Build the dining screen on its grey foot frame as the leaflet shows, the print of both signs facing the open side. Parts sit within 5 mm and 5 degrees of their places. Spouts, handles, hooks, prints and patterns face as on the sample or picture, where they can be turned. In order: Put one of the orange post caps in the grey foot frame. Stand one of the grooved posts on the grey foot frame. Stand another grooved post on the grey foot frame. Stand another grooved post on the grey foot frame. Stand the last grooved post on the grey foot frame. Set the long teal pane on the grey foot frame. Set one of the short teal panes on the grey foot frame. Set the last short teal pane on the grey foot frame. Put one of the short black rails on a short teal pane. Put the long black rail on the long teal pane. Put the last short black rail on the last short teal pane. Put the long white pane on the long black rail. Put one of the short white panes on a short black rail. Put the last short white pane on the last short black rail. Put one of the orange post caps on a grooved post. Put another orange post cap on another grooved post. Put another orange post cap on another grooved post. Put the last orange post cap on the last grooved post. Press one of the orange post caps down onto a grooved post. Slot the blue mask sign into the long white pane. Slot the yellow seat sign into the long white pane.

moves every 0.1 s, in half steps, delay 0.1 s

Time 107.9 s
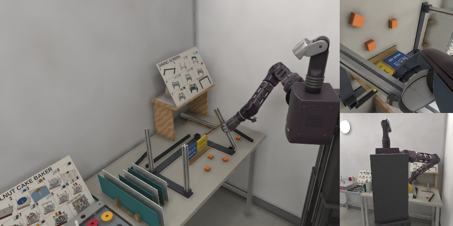C529 R568736619454556569441539429016t508526603i517555605m504555604r489554602l479552591e643656630

R494496496l499501500
R486498497
R482500497
R486500497
R500500498498498506500
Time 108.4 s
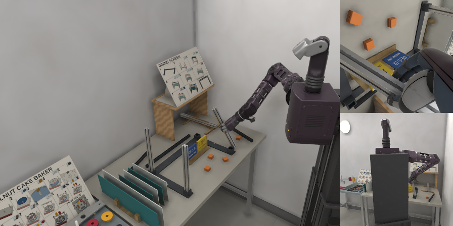C529 R566735619454556569441539429016t507526603i518555605m504555604r489554602l478553591e642657630

R516500499499500514500
R528500500500500520500
R532500500500500522500
R534504499498500522500
R534508499498500520500
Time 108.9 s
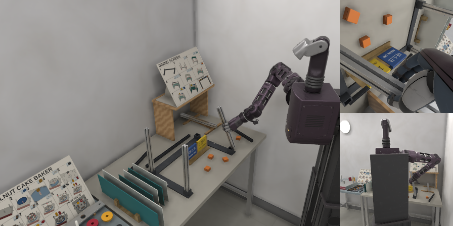C529 R570735619447550568437530429016t507526603i517555605m504555604r489555602l478553591e645656630

R536512501500500520500
R538518503499500518500
R532524502499500512500
R524526502498500504500t511528488i500485495l499500500
R514524503
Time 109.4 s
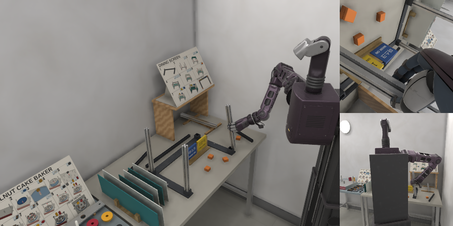C529 R577736619439541568433518428016t501526602i517555605m503555604r489555602l478553591e647656630

hold
hold
hold
R502510502
R500502502499500492500
R486498503499502486500
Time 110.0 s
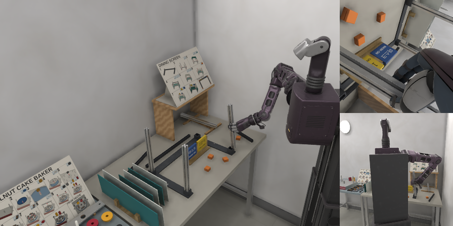C529 R578736619439541568433518428017t503526603i516555605m503555604r489555602l477554591e647657630

R472498502500504480500
R464498497500506476500
R462498495500506476500
R469498494501504482500
R480498496501502488500
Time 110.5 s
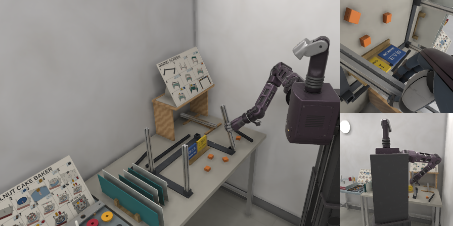C529 R572736619449550570434529431017t506526603i517555605m504555604r490554602l477554591e646656630

Rt507528487i500484494r500496499l501499500
hold
Rt505528488
hold
R500498498
